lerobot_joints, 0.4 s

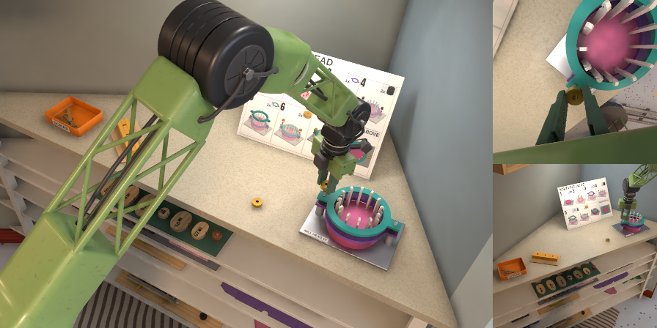R joints 6 45 89 0 46 -167, 938 -94 108, 0 0 -100, -33 -94 0, 26. Torso joints 618. Camera 142 -465 1004, 56 44 -70, 66 -75 5
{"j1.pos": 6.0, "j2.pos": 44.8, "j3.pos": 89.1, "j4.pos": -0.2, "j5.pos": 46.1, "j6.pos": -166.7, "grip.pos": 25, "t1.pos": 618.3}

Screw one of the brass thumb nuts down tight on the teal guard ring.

{"j1.pos": 6.1, "j2.pos": 45.9, "j3.pos": 89.5, "j4.pos": -0.2, "j5.pos": 44.6, "j6.pos": -166.7, "grip.pos": 14, "t1.pos": 618.3}
